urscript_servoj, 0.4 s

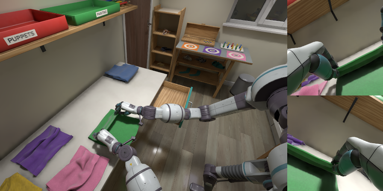R joints 45 17 -33 93 -29 -35 59, 875 -59 864, 71 11 -70, 70 -1 71, 0, tips 20 51 153, 30 65 156, 6 63 154. L joints 49 32 -40 94 -27 -33 73, 875 158 861, 70 -12 -70, -70 0 -71, 0, tips 22 -47 154, 30 -63 155, 5 -59 153. Torso joints 480. Base. Camera 462 468 1649, 27 -68 -68, -91 -40 4
servoj([0.7933, 0.2977, -0.5785, 1.6276, -0.5106, -0.6091, 1.0381]) # right
rq_move(255) # right
set_thumb([0.020, 0.051, 0.153]) # right
set_index([0.030, 0.065, 0.156]) # right
set_middle([0.006, 0.063, 0.154]) # right
servoj([0.8513, 0.5582, -0.6957, 1.6486, -0.4749, -0.5737, 1.2749]) # left
rq_move(255) # left
set_thumb([0.022, -0.047, 0.154]) # left
set_index([0.030, -0.063, 0.155]) # left
set_middle([0.005, -0.059, 0.153]) # left
set_torso([0.480])
set_base([0.000, 0.000, 0.0000])

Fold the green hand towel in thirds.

servoj([0.7253, 0.2949, -0.5685, 1.6491, -0.5788, -0.5888, 1.0748]) # right
set_thumb([0.026, 0.086, 0.136]) # right
set_index([0.028, 0.037, 0.143]) # right
set_middle([0.007, 0.052, 0.148]) # right
servoj([0.7725, 0.5508, -0.6665, 1.6710, -0.5496, -0.5566, 1.3074]) # left
set_thumb([0.027, -0.087, 0.135]) # left
set_index([0.028, -0.036, 0.142]) # left
set_middle([0.007, -0.049, 0.147]) # left
